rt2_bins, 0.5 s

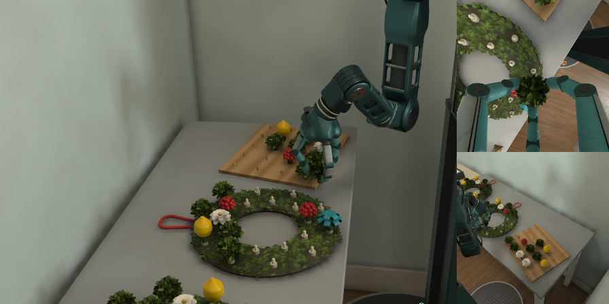R 285 158 984, 0 0 -100, -98 21 0, 50, tips 0 -33 151, 29 17 152, -28 16 152. Base. Camera 331 1445 1695, 12 -88 -45, -99 -10 -7

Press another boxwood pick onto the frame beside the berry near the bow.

0 127 130 91 128 128 128 195 128 128 128 128 128 128 128 128 128 128 128 128
